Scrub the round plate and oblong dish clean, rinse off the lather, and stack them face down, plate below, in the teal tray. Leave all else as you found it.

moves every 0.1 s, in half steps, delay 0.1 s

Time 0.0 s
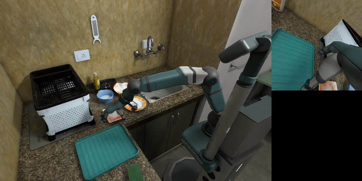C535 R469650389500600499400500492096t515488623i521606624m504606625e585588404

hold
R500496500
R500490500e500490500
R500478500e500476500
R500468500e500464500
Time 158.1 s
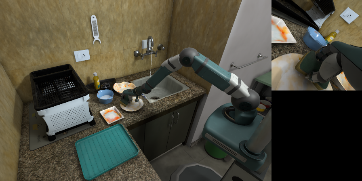C535 R478683473476596514417472548035t514520625i522570626m504570626e566573427

R491516459499492498500
R499512486499498498500
R517512525499504498500
R530512548499510498500
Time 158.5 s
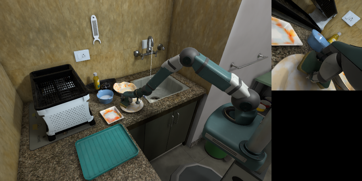C535 R478683469475596514416472546035t513521625i521571626m504570626e565572425

R532512546499508498500
R511512511499502498500
R486512473499494498500
R474512451500490497500
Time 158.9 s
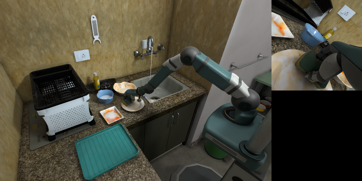C535 R482683475476596515418471550035t516520625i522571626m504570626e567572428

R474512451500490497500
R494512487499498498500
R516512523499506498500
R529512546499510498500
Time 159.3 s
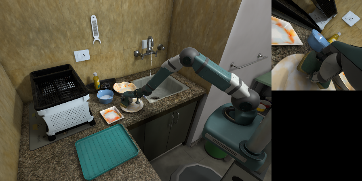C535 R478683469475596514416471546034t513521625i521570626m504570626e565572425

R532512546499508498500
R511512514499502498500
R487512474499494498500
R474512451500490497500
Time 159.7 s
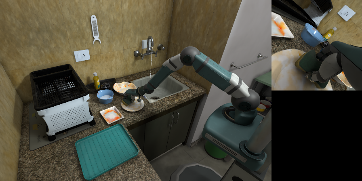C535 R482683475476596515418471550034t516521625i522570626m504569626e567572428

R473512450500490497500
R493512485499498498500
R517512525499506498500
R530512548499510498500
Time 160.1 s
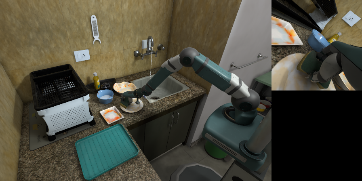C535 R478683469475596514416472546034t513521625i521570626m504570626e565572425

R532510546499508498500
R511510514499502498500
R487510474499494498500
R474510451499490498500
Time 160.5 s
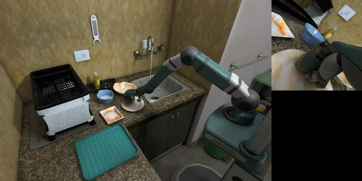C535 R482684475476596515418472550034t516521625i522570626m504569626e567572428

R473510450499490498500
R493512485500498500500
R517512525500504500500
R530512548499508498500
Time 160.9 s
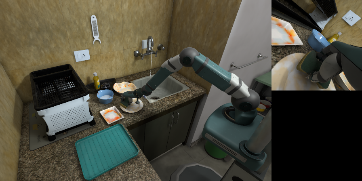C535 R478683469475596514416472546034t514521625i521570626m504570626e565572425

R530510548499508498500
R511510514499502498500
R490510477499496498500
R486510473500494497500
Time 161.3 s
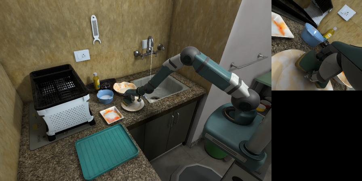C535 R482684475476596515418472550034t516521625i522570626m504569626e567572428

hold
hold
hold
R487512474500496500500
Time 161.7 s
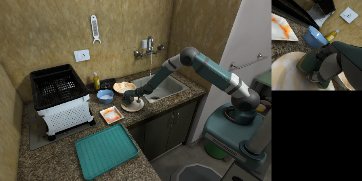C535 R481684472476596515417472548034t514521625i521570626m504569626e566572427

R479514461500494500500
R494514487499498498500
R517514525499506498500
R530514548499510498500
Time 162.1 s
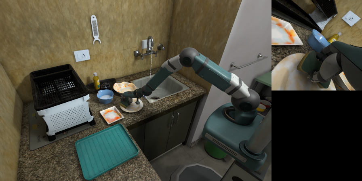C535 R478684468475596514416472546033t513521625i521570626m504570626e565572425

R532514546499508498500
R511512514499502498500
R489512476500494497500
R474512454502490499500
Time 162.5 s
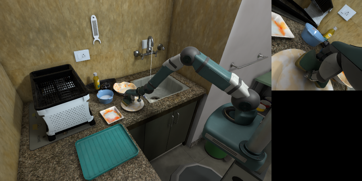C535 R482684475476596515418472550033t516522625i522570626m504569626e567572428

R473512450500490500500
R493514485499498498500
R516514523499506498500
R530514548499510498500
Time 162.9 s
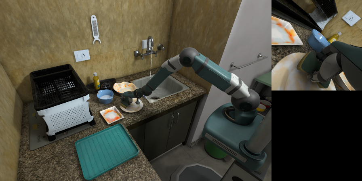C535 R478684469476596514416472546033t514522625i521570626m504570626e565572425

R530512548500508500500
R511512514500502500500
R487512474500494497500
R474512451500490497500
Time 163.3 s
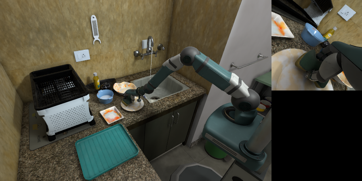C535 R482684475476596515418472550032t516522625i522570626m504569626e567572428

R473512450500490500500
R494512487500498500500
R517512525499506498500
R530512548499510498500
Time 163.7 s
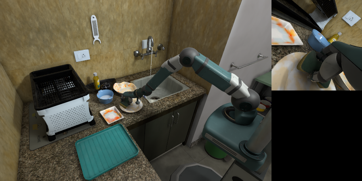C535 R478684469476596514416472546033t514522625i521570626m504570626e565572425

R530512548500508500500
R510512513500502500500
R486512473499494498500
R474512451500490497500
